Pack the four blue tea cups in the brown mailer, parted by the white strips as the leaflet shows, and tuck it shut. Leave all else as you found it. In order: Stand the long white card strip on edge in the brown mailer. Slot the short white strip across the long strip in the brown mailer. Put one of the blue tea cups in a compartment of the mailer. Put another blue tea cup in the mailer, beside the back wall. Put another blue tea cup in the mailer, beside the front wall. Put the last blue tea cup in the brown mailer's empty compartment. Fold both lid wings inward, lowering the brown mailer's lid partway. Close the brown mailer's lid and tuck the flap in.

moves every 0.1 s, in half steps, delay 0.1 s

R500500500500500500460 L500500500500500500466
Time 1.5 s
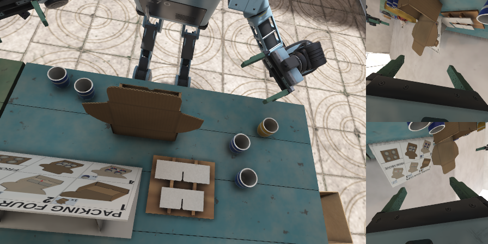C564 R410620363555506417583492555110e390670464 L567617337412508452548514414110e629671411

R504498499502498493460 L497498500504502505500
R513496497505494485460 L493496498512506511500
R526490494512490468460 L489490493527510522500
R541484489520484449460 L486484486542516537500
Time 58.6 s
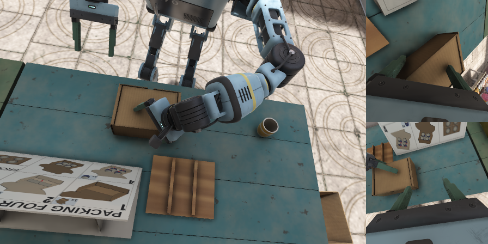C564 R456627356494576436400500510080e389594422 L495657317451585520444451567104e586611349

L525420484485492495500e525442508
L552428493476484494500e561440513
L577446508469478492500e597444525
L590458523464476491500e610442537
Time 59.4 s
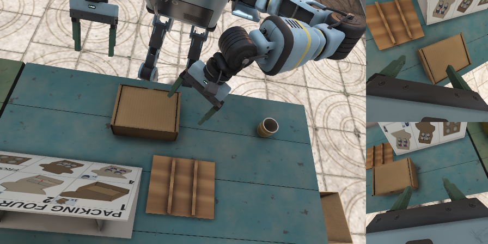C564 R456627356494577436400500509080e389594422 L522635321460588473423484562104e616589360

L563486525476484494500e549506529
L534494513486490496500e526516512
L514498504
hold
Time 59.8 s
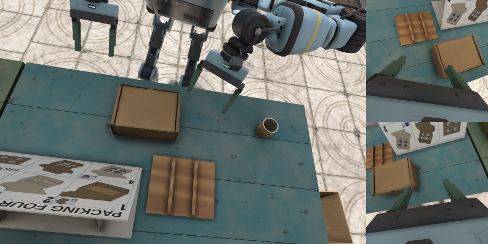C564 R456627356494577436400500509080e389594422 L536631327470581450415500552104e629589367

hold
hold
hold
hold
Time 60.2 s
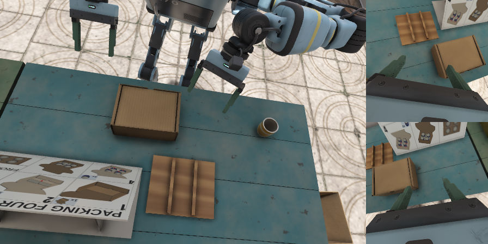C564 R456627356494577436400500509080e389594422 L536631327470582451415500552104e629589367

hold
hold
hold
hold
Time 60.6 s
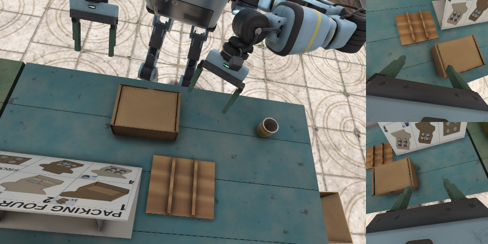C564 R456627356494577436400500509080e389594422 L536631327470582451415500552104e629589367

done
